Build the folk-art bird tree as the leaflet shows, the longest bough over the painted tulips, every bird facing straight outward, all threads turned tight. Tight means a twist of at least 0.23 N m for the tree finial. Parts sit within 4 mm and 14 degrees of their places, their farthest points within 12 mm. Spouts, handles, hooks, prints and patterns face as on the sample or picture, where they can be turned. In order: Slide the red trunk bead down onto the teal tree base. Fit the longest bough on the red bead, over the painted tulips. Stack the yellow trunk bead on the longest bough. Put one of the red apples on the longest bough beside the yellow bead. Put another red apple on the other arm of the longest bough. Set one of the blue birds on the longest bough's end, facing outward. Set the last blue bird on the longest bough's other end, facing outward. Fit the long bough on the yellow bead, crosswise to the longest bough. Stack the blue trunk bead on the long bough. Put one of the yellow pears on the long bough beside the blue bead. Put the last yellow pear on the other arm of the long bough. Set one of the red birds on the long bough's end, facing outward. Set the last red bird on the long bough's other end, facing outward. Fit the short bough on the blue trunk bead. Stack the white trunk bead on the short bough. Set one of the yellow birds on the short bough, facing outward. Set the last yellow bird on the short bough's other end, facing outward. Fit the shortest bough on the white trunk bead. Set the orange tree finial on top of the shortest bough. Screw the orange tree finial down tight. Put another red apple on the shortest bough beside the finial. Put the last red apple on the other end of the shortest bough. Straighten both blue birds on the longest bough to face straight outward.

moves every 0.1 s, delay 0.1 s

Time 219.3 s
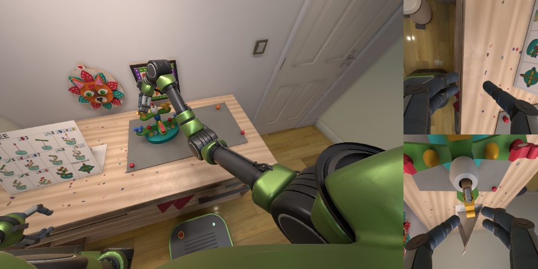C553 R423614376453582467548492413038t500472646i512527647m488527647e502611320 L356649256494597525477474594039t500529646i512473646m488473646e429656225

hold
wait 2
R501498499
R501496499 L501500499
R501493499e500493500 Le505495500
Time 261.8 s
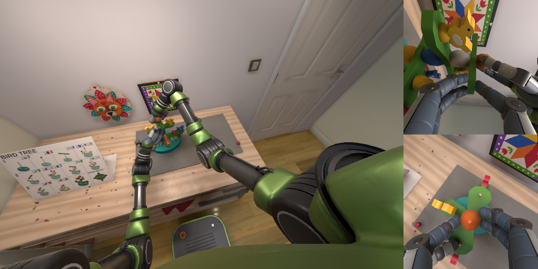C553 R436643382463590522551500586026t500477645i512520646m488521646e510622316 L439650368533500594500400500006t500512644i512490646m488490646e443658232

R499499497499543499500t500507498i500495499m500495499 Lt500475487i500526485
R498499496500563500500t500507498m500495499
R498499496500572500500
R497499497501576501500
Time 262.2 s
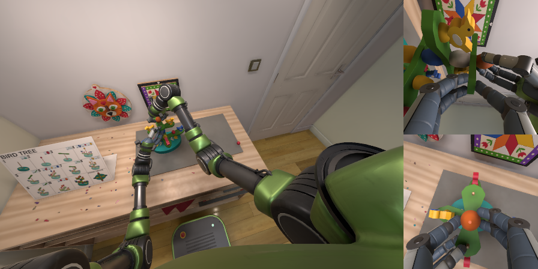C553 R436643382486591539593499536024t500478644i512518646m488519646e510630308 L439650368533500594500400500006t500512644i512490646m488490646e443658232

R496499498501577501500
R496499499502578501500
R496498500502569501500t500504499i500498499m500497499
R497498500502553501500t500499500i500499500m500499500
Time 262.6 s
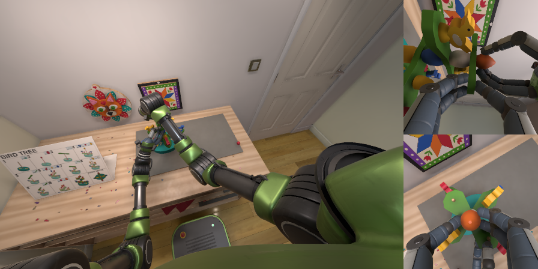C553 R436643382516591538593499463024t500478644i512518646m488520646e501628301 L439650368533500594500400500006t500512644i512490646m488490646e443658232

R499498500502523500500t500498500i500501500m500502500
R502499499501488500500i500501500
R504500498500458499500i500501500
R506500498500438500500t500501500
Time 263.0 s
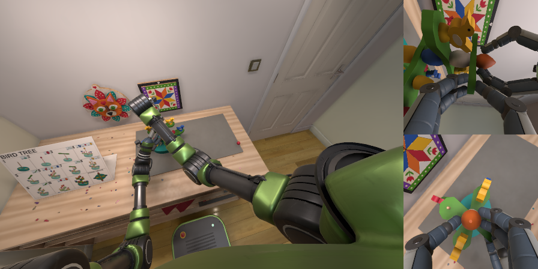C553 R436643382518591538591499458028t500476644i512520646m488522646e500628301 L439650368533500594500400500006t500512644i512490646m488490646e443658232

R507499500500428500500
R506499500500423501500
R505498501500422501500
R505498501499421501500t500502500
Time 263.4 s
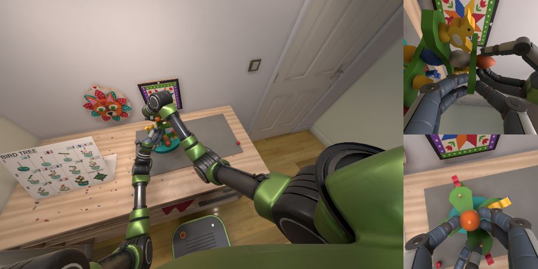C553 R436643382482591538588498547028t500476645i512520646m488521646e509630306 L439650368533500594500400500006t500512644i512490646m488490646e443658232

R504497501499430502500t500500501
R504497501499445502500t500503500i500498500m500498500
R502498499499475502500t500506498i500495499m500495499
R501498498499511500500t500507498i500495499m500494499
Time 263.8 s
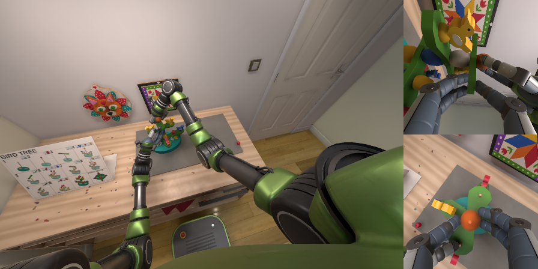C553 R436643382463590522551499586026t500476645i512519646m488520646e510622316 L439650368533500594500400500006t500512644i512490646m488490646e443658232

R500499496499543499500t500506498m500496499
R499499496500563499500
R498499496500573500500t500506498
R497499497501576501500t500508498i500495499m500495499
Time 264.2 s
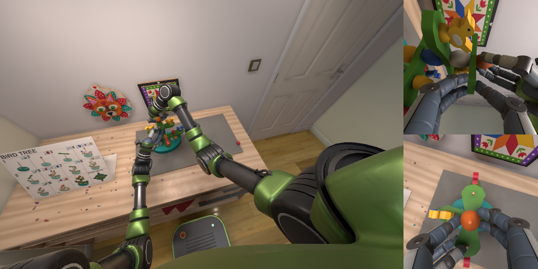C553 R436643382487591539593499536025t500477645i512518646m488519646e510629308 L439650368533500594500400500006t500512644i512490646m488490646e443658232

R496498498501578501500
R496498499502578501500
R496498500502569501500t500504499i500498499m500497499
R497498500502553501500t500499500i500501500m500500499
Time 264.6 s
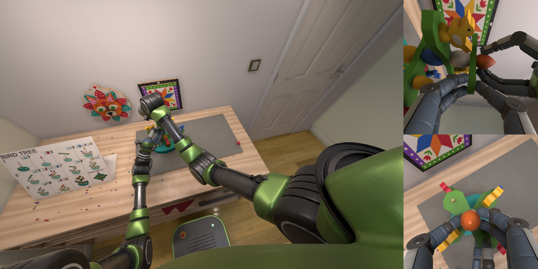C553 R436643382516591538593499463024t500477645i512518646m488519646e501628301 L439650368533500594500400500006t500512644i512490646m488490646e443658232

R498498500502534501500t500498500i500502500m500502500
R500498499502518500500t500498500
hold
Rt500501500
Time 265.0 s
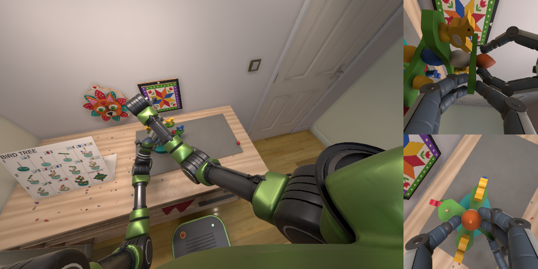C553 R435643382526591533578500437028t500475645i512520646m488522646e496624301 L439650368533500594500400500006t500512644i512490646m488490646e443658232

R501499499500501500500t500501500
R501499500
hold
hold
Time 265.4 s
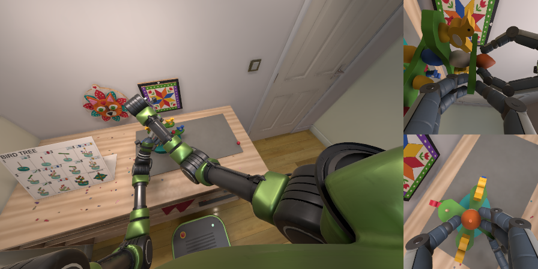C553 R435643382527591532577500437028t500476645i512521646m488522646e496624301 L439650368533500594500400500006t500512644i512490646m488490646e443658232

R502499499500480500500
R504499498500459500500
R505500498500439500500
R506499499500429501500i500499499
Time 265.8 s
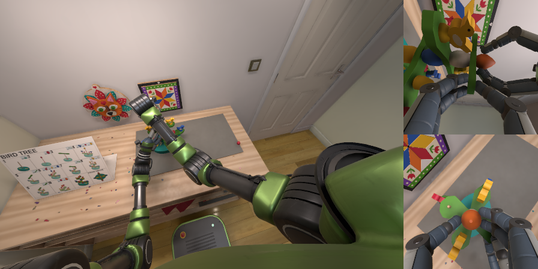C553 R436643382515591539594499466028t500476645i512521646m488522646e502629301 L439650368533500594500400500006t500512644i512490646m488490646e443658232

R506499500500425501500
R505499500500423502500
R504498500500422502500
R504498500499424502500t500499500i500499501m500497500
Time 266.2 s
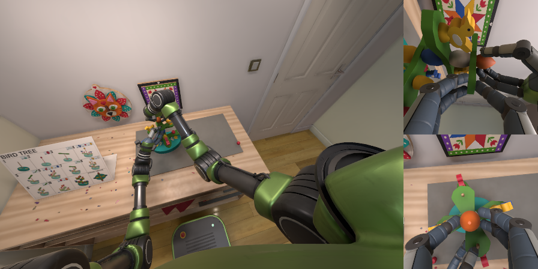C553 R436643382477591535582498557028t500476645i512520645m488522646e510630308 L439650368533500594500400500006t500512644i512490646m488490646e443658232

R503497500499437502500t500503500i500500501m500498500
R503497500499458501500t500508498i500496500m500495499
R501498498499494501500t500514495i500492497m500492497
R500499497500527500500t500511496
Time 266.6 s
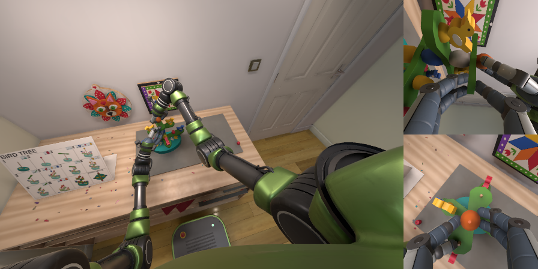C553 R436643382465591523554500584023t500478644i512518646m488519646e510621316 L439650368533500594500400500006t500512644i512490646m488490646e443657232

R499499496500554500500t500510497i500494498m500493498
R498498496500568500500m500492498
R497498496500575501500t500511497i500493498m500491498
R496498497501577501500t500513496i500491497m500490497
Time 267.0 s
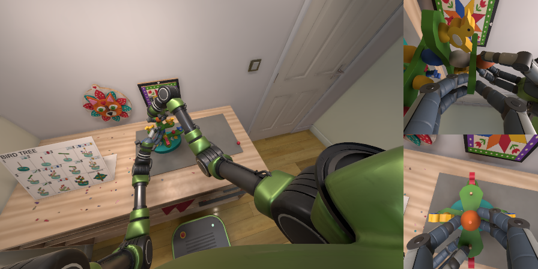C553 R436643382486591539593499536023t500478644i512518646m488519646e509630306 L439650368533500594500400500006t500512644i512490646m488490646e443658232

R496498498501578501500m500489497
R496498499502575501500t500510497i500493498m500492498
R496498500502562501500t500503499i500498499m500497499
R497498500502541501500t500499500i500501500m500501500
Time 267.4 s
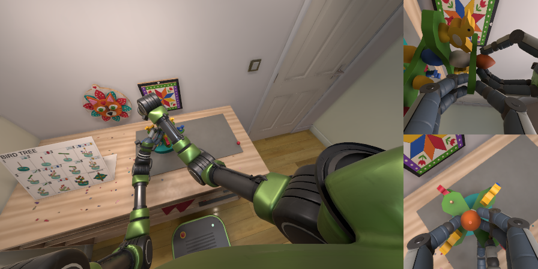C553 R436643382519591537590499456023t500478644i512518646m488519646e500628301 L439650368533500594500400500006t500512644i512490646m488490646e443658232

R500498499502506500500t500498500i500502500m500502500
R503499498501472500500t500498500
R505500498500446500500
R506499499500431500500t500501500
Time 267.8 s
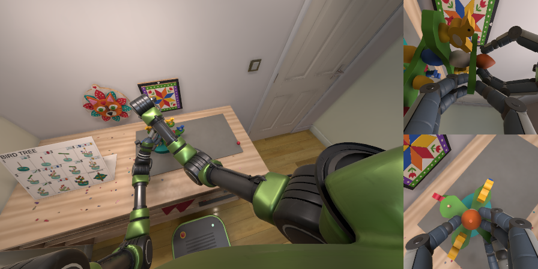C553 R436643382511591540597499475028t500476645i512521646m488521646e502629301 L439650368533500594500400500006t500512644i512490646m488490646e443658232

R506499500500425501500t500501500
R506499501500422501500
R505498501500422501500m500501500
R504498501500424501500t500498501i500498501m500498501
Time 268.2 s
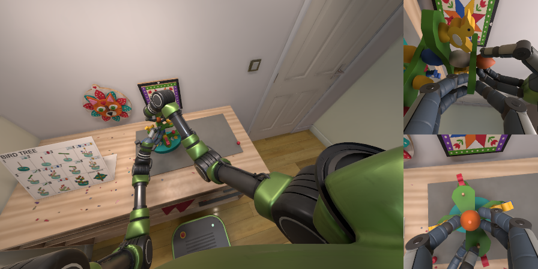C553 R436643382477591535582498557028t500476645i512520646m488521646e510630308 L439650368533500594500400500006t500512644i512490646m488490646e443658232

R504497500499437502500t500504499i500498500m500497499
R503497500499458502500t500510497i500494498m500492498
R501498498499494501500t500515495i500490496m500489496
R500498497499527500500i500491497
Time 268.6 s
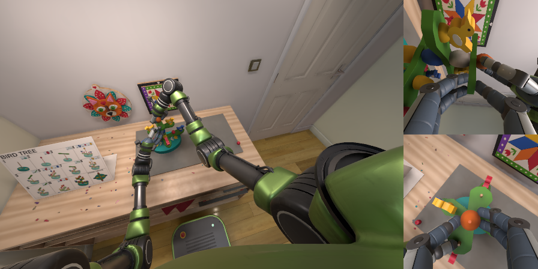C553 R436643382463590522551500586024t500478644i512518645m488519646e510622316 L439650368533500594500400500006t500512644i512490646m488490646e443658232

R499498496499554500500m500489497
R498498496500568500500t500513496
R497498496500575500500
R496498497501577501500m500489496
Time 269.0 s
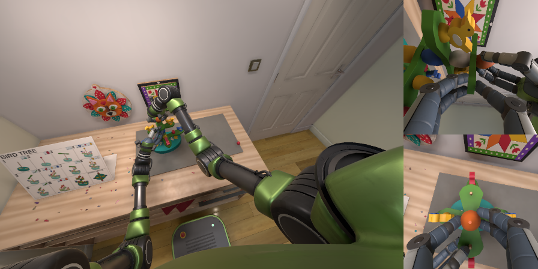C553 R436643382490591540597499526023t500479644i512518646m488519646e509630306 L439650368533500594500400500006t500512644i512490646m488490646e443658232

R496498498501578501500
R496498499502575501500
R496498498502561501500
R496498496501544501500
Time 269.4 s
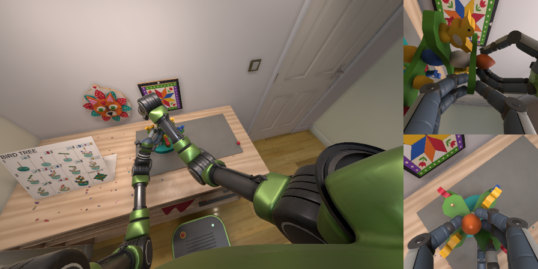C553 R436643383519591538590499456019t500481644i512512644m488522647e500627301 L439650367534500594500400500006t500512644i512490646m488490646e443658231

R496499494500526501500t500512496i500496499m500484495
Lt500476488m500527484
Rt500507498i500498500m500487496
Rt500504499i500501501m500491497
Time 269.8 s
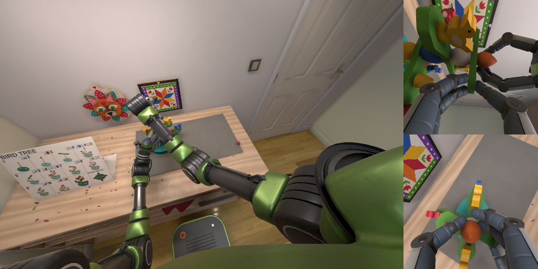C553 R436643383527590534578500437011t500485643i512508643m488517646e496624301 L439650367533499595499400500006t500512644i512491645m488490646e443658231

Rt500502500i500504502m500496499
Rt500501500i500505502m500498499
Rt500501500m500499500 L504499502500501501500
Rt500501500i500503502
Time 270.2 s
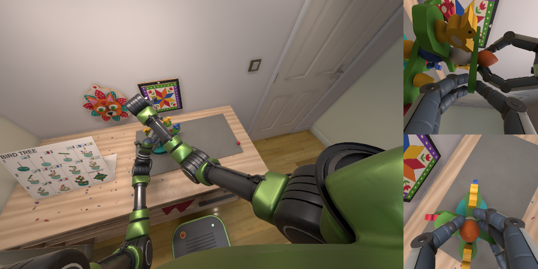C553 R436642383526591533577501437015t500482645i512513645m488517647e496624301 L439650367532500595499400500006t500513644i512491645m488490646e443658231

Rt500501500i500503501m500499500
R500500496t500501500
R502499499500500500500m500500499
Rt500501499
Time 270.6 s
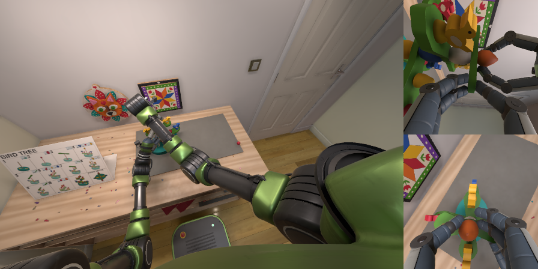C553 R436642383526591533577501436018t500480645i512515646m488517647e496624301 L439650368532500595500400500006t500513644i512491645m488490646e443658231

hold
Rm500498500
Rt500501500
R502499499500500500500
Rm500499500
hold
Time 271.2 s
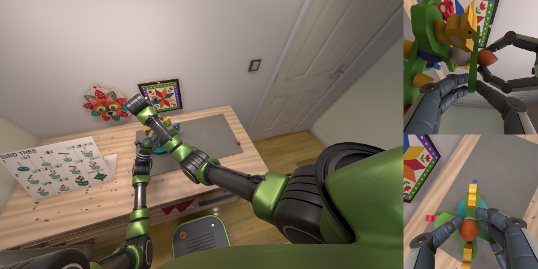C553 R436642383526591533576502436019t500480645i512515646m488517647e496624301 L439650368532500595500400500006t500513645i512491645m488490646e443658232

hold
R502499499500500500500 Lt500474488i500524487
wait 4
R501499497500499500500t500501500
R499500495499498499500t500499500m500501500
Rt500498500i500502500m500502500
Rt500497500i500504500m500504500
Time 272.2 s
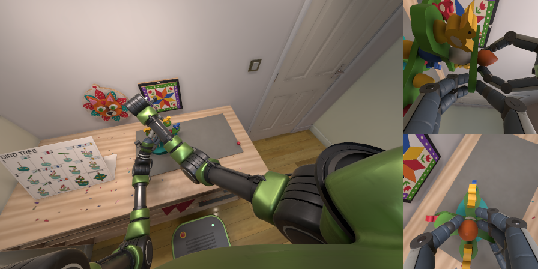C553 R436642382527591533577500437022t500478646i512516646m488518647e496624301 L439650368532500595500400500006t500513645i512491645m488490646e443658232

Rt500496500i500505500m500505500
Rt500496499i500506500m500506500
R502499498t500496499i500505500
Ri500504501 Lt500474486
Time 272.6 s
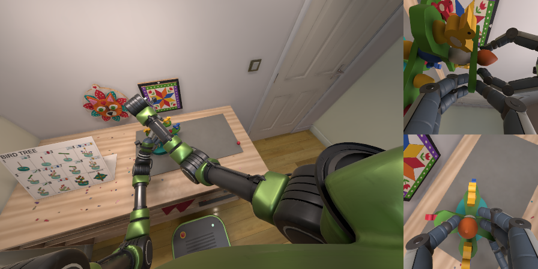C553 R435643382527591533578500437033t500473645i512522646m488524647e496624301 L439650368532500595500400500006t500513645i512491645m488490646e443658232

hold
R502499499500499500500
R502500498499486500500
R502501495499467500500t500501500
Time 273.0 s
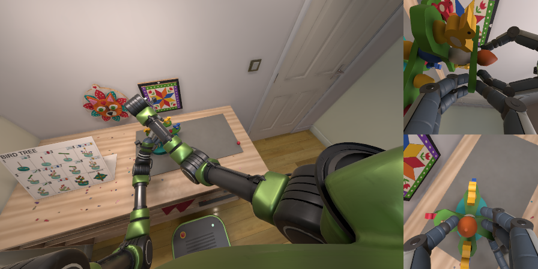C553 R435643382526591534579500439035t500472645i512524647m488524647e497625301 L439650368532500595500400500006t500513645i512491645m488490646e443658232

R504501495499446500500
R505501495499433500500
R506500497499426501500t500504500
R506500498499423501500
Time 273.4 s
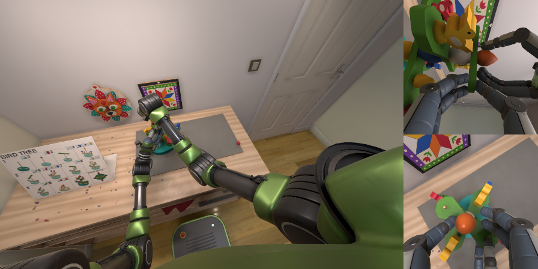C553 R435643381497591541599498511037t500470646i512524647m488524647e506631302 L439650368533500595500400500006t500513645i512491645m488490646e443658232

R506499500500422501500t500506500 Li500523488
R506499501500422501500t500503500i500498500m500498500
R505498502499433502500t500500499i500495500m500495500
R505498501498450501500i500495500m500495500
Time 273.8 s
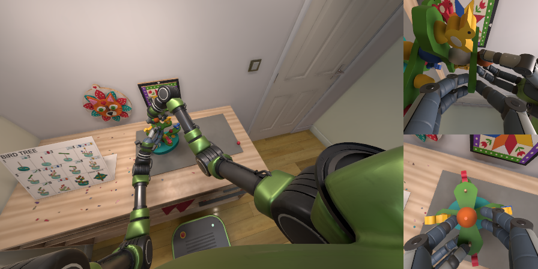C553 R436643381470591529566498575034t500472646i512522647m488523647e511625313 L439650368533500595500400500006t500513645i512491645m488490646e443658232

R503498499499483501500t500505499i500498499m500499499
R501498497499518500500t500510498i500496498m500496498
R499499496500548500500t500500501i500499500m500499500
R498499496500566500500t500502500i500498500m500498500
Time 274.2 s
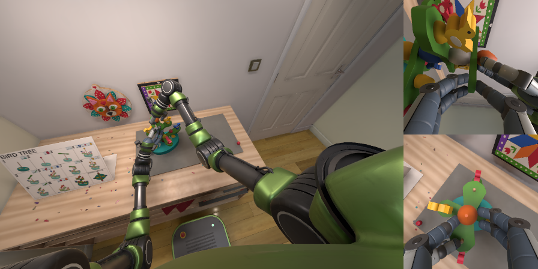C553 R436643381470591528567499574026t500475645i512519646m488519645e511626312 L439650368532500595500400500006t500513645i512491645m488490646e443658232

R498499497500574500500t500507498i500494499m500495499
R497499498501577501500t500514495i500490497m500490497
R497499500501577501500t500514495
R496499500501577501500t500514496i500491497m500487496
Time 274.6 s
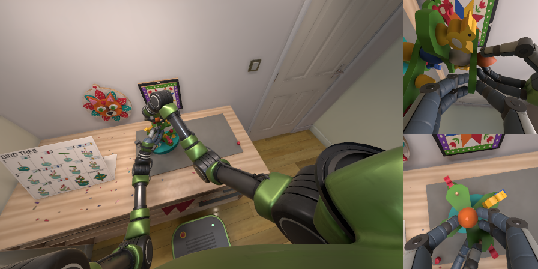C553 R436643381502591541600498500027t500475644i512516646m488522648e506631303 L439650368533500594500400500006t500513645i512491645m488490645e443658232

R497499499501566501500
R496499496501550501500t500514496m500483494
R496499493500531502500t500513496i500496499m500482494
Rt500512496i500497499m500482494 Lt500470482i500523488m500523488
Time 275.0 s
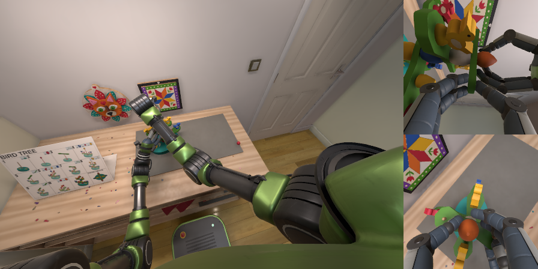C553 R436643383526590534580500440014t500482643i512507643m488519647e497625301 L438650367532499595500400499005t500513644i512491645m488490645e443658231

R497500491499507502500t500509497i500498500
Rt500497503i500512504m500503501
R500500495499501500500t500497503m500506501
Rt500497503m500506501
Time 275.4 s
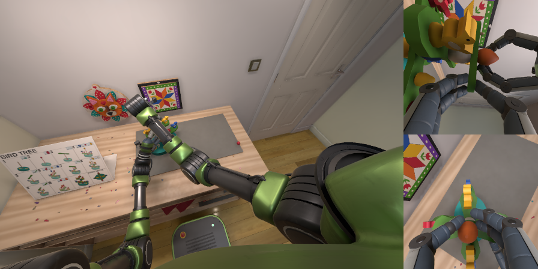C553 R435642382526591533577501437021t500479646i512516646m488517646e496624300 L439650368532500595500400500006t500512644i512490645m488489646e443658232

hold
Rt500501500m500501500
R502499499500500500500t500503500m500499500 L502499499500500500500
Rt500503499
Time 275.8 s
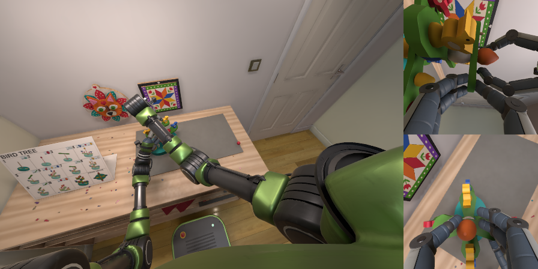C553 R435642382526591533577501436025t500477647i512518647m488519647e496624300 L439650368532500595500400500006t500512644i512490645m488490646e443658232

Rt500504499 L502499499
hold
Rt500504499
Rt500504498 Lt500471483i500523489m500525486
R501499497t500495498i500509500m500508500
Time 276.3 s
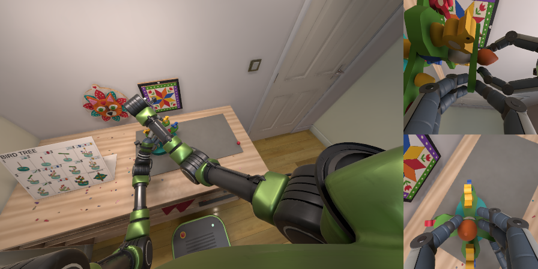C553 R435642382526590534577502436023t500479647i512518647m488519647e496624300 L439650368531500595500400500006t500512644i512490645m488490646e443658231

R502497497t500491498i500511500m500510500
R501495497499498500500t500490499i500509500
R501494498499496500500t500493499m500505500
R500494498497491500500t500497500
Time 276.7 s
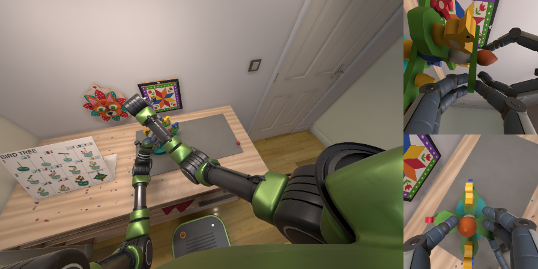C553 R435641381526591533578501437042t500469645i512528647m488528647e496624300 L439650368531500595500400500006t500512644i512490645m488490646e443658231

R498495498495484499500t500501501
R497496497490471499500
R495498496487458498500
R496500496483447498500
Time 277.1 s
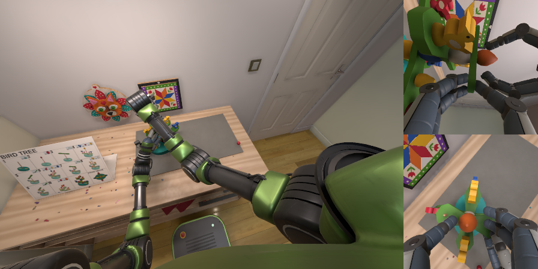C553 R433640381519593531592495460042t500470646i512529647m488528647e498623303 L439650368531500595500400500006t500512644i512490645m488490646e443658232

R496501497481440499500t500501500i500499500m500499500
R498502499479436499500t500503499i500497499m500498499
R500502500479435499500t500507498i500494499m500494499
R501502501480440499500t500502500i500499500m500499500
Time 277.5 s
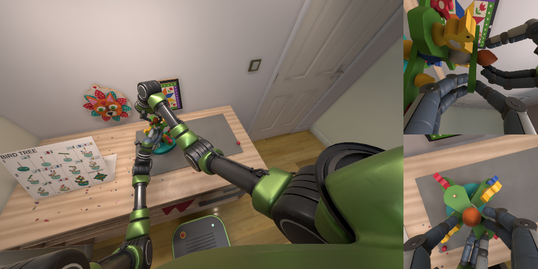C553 R431642380503599516592491538034t500474645i512525646m488525646e499615314 L439650368531500595500400500006t500512644i512490645m488490646e443658231

R502501501482447499500t500505499i500496499m500496499
R502500500486458500500t500501500i500499500m500499500
R502500498490471500500t500507498i500494499m500495499
R502500497494483501500t500501500i500499500m500499500
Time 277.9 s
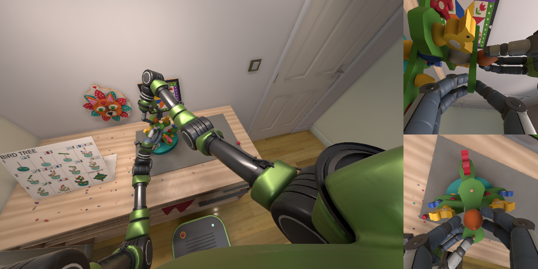C553 R431642380501600502568498574030t500477644i512523646m488524646e497595324 L439650368531500595500400500006t500512644i512490645m488490646e443658231

Rt500498501i500501501m500501501
R503499497i500502501
Ri500502501
Ri500501500
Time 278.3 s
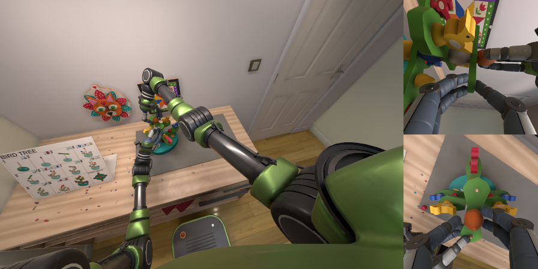C553 R431642380500600499562501578033t500475645i512525647m488525647e496590326 L439650368531500595500400500006t500512644i512490645m488490646e443658231

R502499498
hold
hold
R504498499501500500500t500504500i500496500
R506498500501501500500i500495500
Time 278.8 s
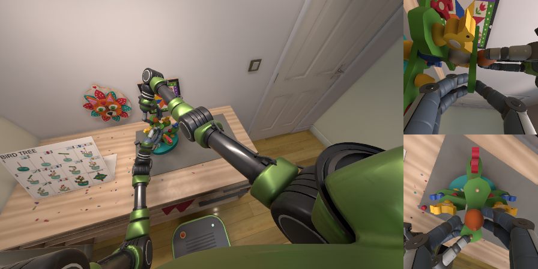C553 R431642380500600499563501578033t500475645i512525647m488525647e496590326 L439650368531500595500400500006t500512644i512490645m488490646e443658231

Rt500504500i500495500
R504499500t500504500i500499500
R503499499501501500500t500504500i500501500
Rt500502500
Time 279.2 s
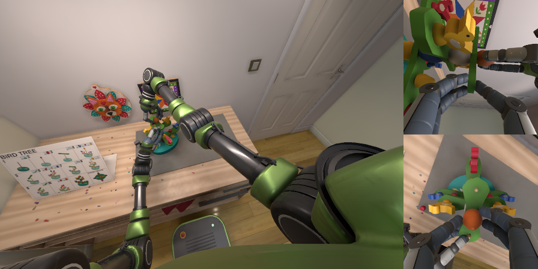C553 R432642381500600500563500577027t500480645i512522647m488525647e496591326 L439650368532500595500400500006t500512644i512490645m488490646e443658231

R502502498501502500500t500508497i500491498m500492498
R502504498500502501500t500514494i500486496m500487496 L502499498500499500500
R502505498500503501500t500514494 L503499498500498500500
R503505498t500516493i500486495m500487496 L504499498501497500500
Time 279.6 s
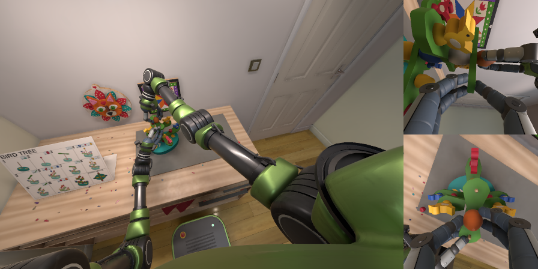C553 R432643381500600501565500576022t500482644i512520646m488522646e497593325 L439650368531500595500400500006t500512644i512490646m488490646e443658231

R503505498500502500500t500519492i500483494m500485496 L505499498501497500500
Rt500521490i500481493m500483495 L505499499501496500500t500472484m500525486
Rt500524488i500479492m500481493 L504499499500496500500
R503504498499501500500t500527486i500476490m500478492 L504499499500496500500
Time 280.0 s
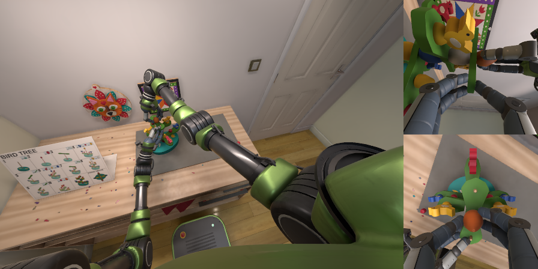C553 R432643381500600501566500575021t500483644i512520646m488522646e497594325 L439650368527500596500400500006t500512644i512490646m488490646e444658231

Rt500528485i500475489m500477491
hold
Rt500527485
hold
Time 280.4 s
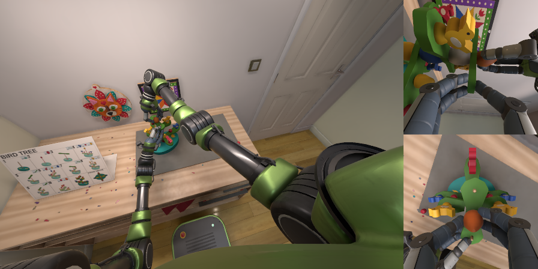C553 R432643381500600501567500574020t500483643i512519646m488521645e497594325 L439650368524500597500400500006t500512644i512490646m488490646e444658230

hold
R503504498500503500500 L503499499501498500500
R503504498500507500500 L504499499501495500500
R503504498499510500500 L504498499500493500500
R503504498499510500500 L504498499500493500500
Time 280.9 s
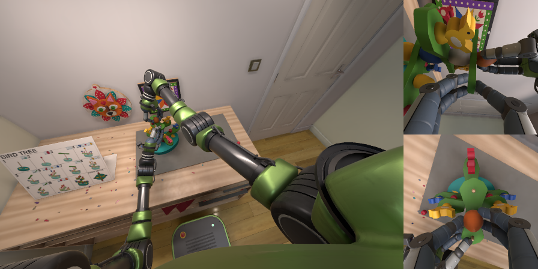C553 R432643381500600501572500570020t500483643i512519646m488521645e497596325 L440650369519500598500400500006t500512644i512490646m488490645e444658229

R503504498499508500500 L504499499500495500500
L503499499
hold
hold
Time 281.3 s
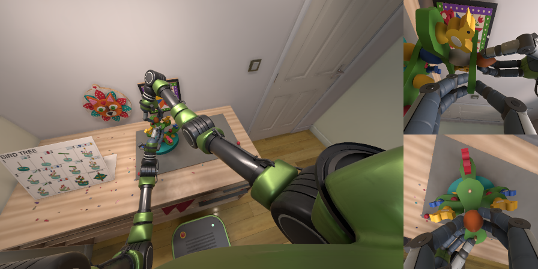C553 R432643381500600501575500566020t500483643i512519646m488521645e498598324 L440650369516500599500400500006t500512644i512490646m488490645e444658228

hold
R503504498499504500500
R503504498499509500500 L501499499500501500500
R503504498499513500500
R502504498500513500500 L500499498500502500500
